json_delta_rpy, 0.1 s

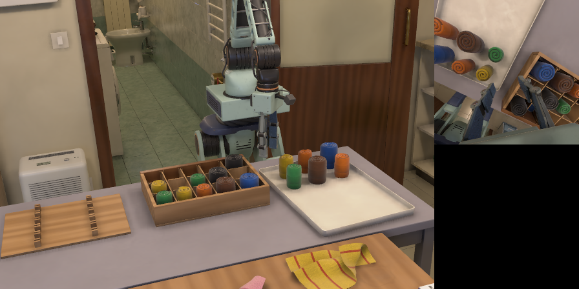R 489 -75 133, -1 0 -100, 71 -71 0, 63. Base. Camera 1948 -633 801, -89 24 -39, 28 96 -5

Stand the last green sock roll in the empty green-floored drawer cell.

{"arm": {"position": {"x": 12.1, "y": 15.2, "z": -1.0}}}
